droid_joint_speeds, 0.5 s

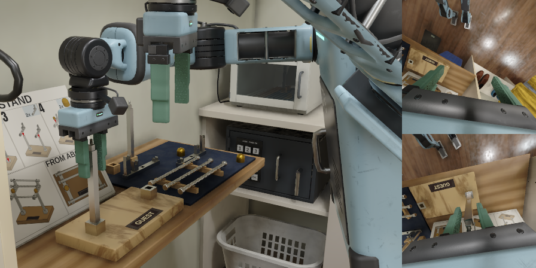R joints 97 -2 -87 61 85 -91 79, 516 44 166, -1 0 -100, 29 96 -1, 35. L joints 140 51 -105 127 -61 88 -108, 321 206 334, 0 0 -100, 0 100 0, 110. Torso joints 503. Base. Camera 181 787 462, 16 -95 -28, -98 -17 2

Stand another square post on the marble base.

[0.08, 0.00, 0.06, 0.01, 0.04, -0.09, 0.00, 0.68, 0.00, 0.00, 0.00, 0.00, 0.00, 0.00, 0.00, 0.00, 0.000, 0.000, 0.000, 0.000]
